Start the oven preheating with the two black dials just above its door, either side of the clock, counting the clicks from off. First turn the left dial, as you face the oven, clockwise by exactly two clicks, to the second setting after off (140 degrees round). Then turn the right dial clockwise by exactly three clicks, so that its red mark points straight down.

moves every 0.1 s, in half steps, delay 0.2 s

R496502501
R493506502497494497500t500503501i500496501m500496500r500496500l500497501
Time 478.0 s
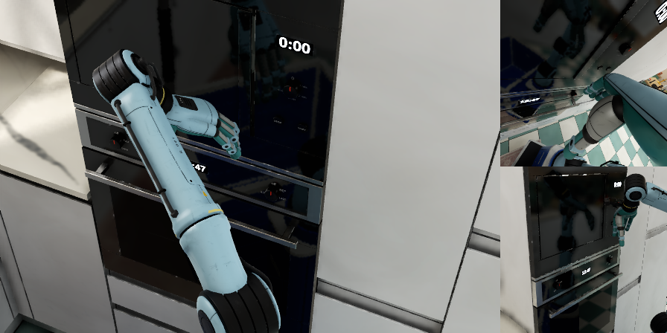C545 R475783532500600500593500537114t518487647i525624648m505625649r485625645l467623622e496775435

R488514504492482493500t500507501i500493501m500493500r500493500l500495503
R478524509484466486500t500510501i500491500m500490500r500490500l500493504
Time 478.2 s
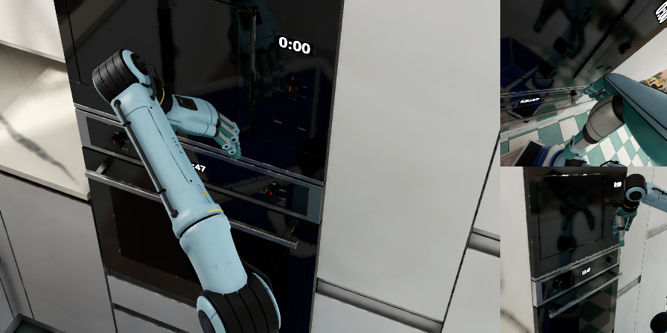C545 R475783532500600500593500537114t518488647i525623649m505624649r485624645l467622623e496775435

R468534512476452478500t500510500i500491500m500490500r500490500
R460540515469444474500t500510500i500491500m500490500r500490500l501494503
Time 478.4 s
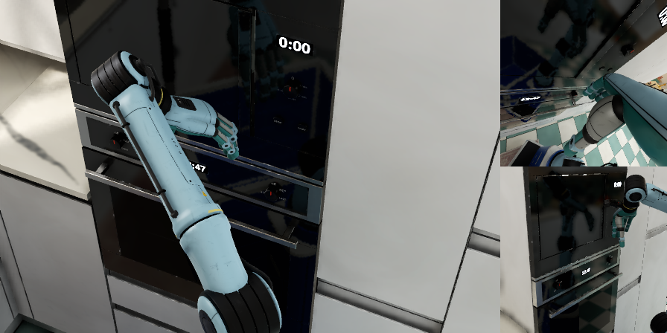C545 R474784533503600496590498544104t518495648i525616650m505617649r485618645l466618625e497775436

R457542518465442473500t500510500i500490500m500490500r500490500l500494502
R455542520462442471500t500511500i500489500m500489500r500490500l500493503
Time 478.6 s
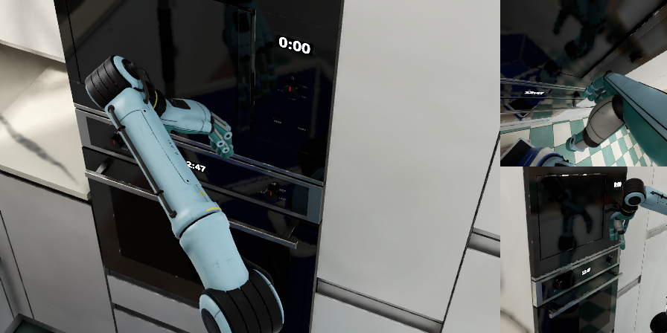C545 R471787533512599489581496558091t518501648i525610649m505611649r485611645l467613627e497775438

R452540521459442472500t500511500i500489500m500489500r500489500l500492502
R452540521459444472500t500510500i500490500m500489500r500489500l500490501
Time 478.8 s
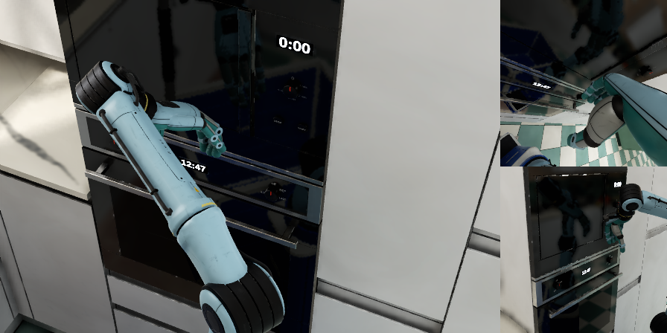C545 R468790535523596482570497571078t518508648i525603649m505604649r485604645l467609629e497774441

R451538523457444472500t500509500i500495500m500494500r500490500l500490500
R451540525457446472500t500502500i500495500m500495500r500495500l500491500
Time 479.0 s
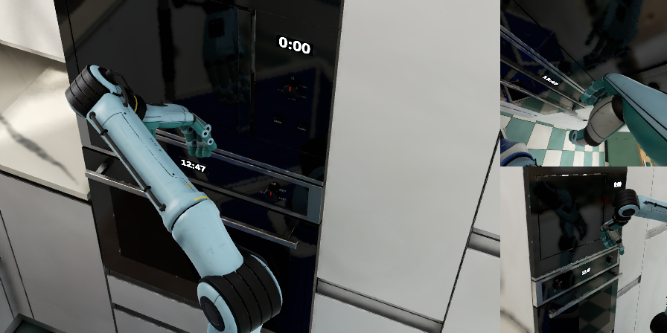C545 R466793535531592476560500580067t518513648i525597649m505598649r485599645l467604630e496773443

R451538525455446471500t500502500i500496500m500496500r500497500l500496500
R451538525453448470500t500503500l500497500
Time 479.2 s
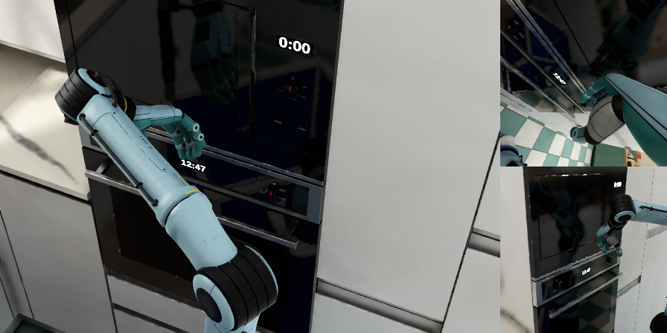C545 R462796538546584471544508590057t518519648i525593649m505593649r485592645l467596630e493772448

R454538522453450470500i500498500m500499500
R456538522454450468500t501511498i500494499m500497499
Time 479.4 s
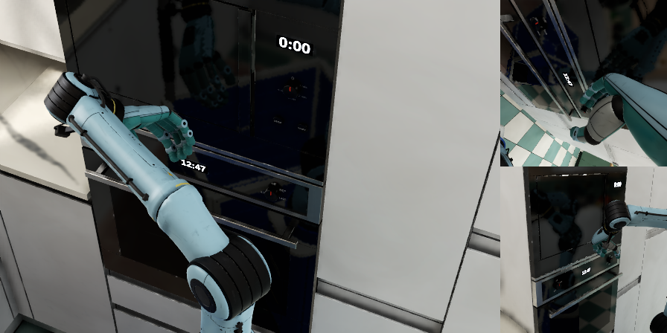C545 R459798539555577468534514593055t518519648i525591649m505591649r485591645l467594630e492772451

R458538523452452468500t500501500i500499500m500499500
R458536521452452468500i500501500
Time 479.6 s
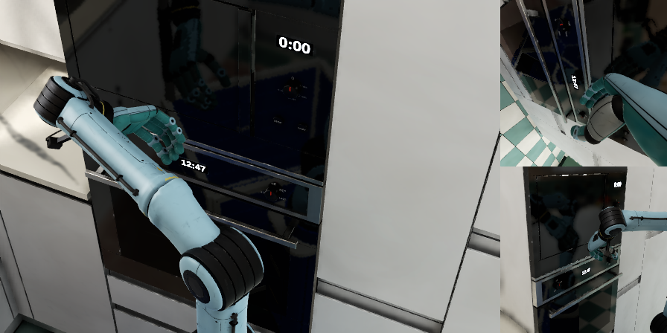C545 R456800541566568467521525595051t518521648i525590649m505590649r485591645l467593630e489771455

R458536521452452468500i500503500
R461536520452452468500
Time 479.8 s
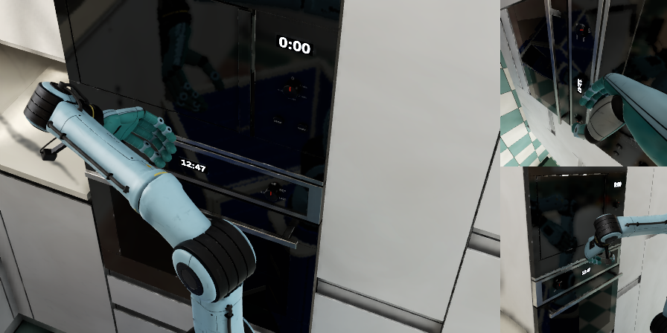C545 R454803542577556469511536593046t518525648i525588649m505589649r485591645l467593630e486770458

R463536519450454467500
R465534519451454465500
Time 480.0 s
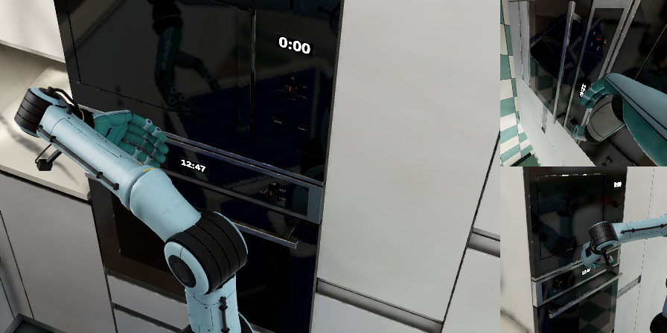C545 R451805544585545474502548588050t518522648i525589649m505589649r485591645l467593630e482770462

R468534518451456465500
R470532519451456465500
